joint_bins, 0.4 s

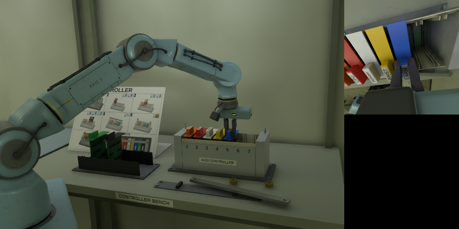R joints -17 57 -13 57 -4 73 -62, 732 148 146, 7 7 -100, 71 -70 0, 13. Torso joints 583. Camera 124 -851 482, 36 90 -23, 92 -38 -5

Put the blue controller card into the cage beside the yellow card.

128 128 128 128 128 127 128 99 128
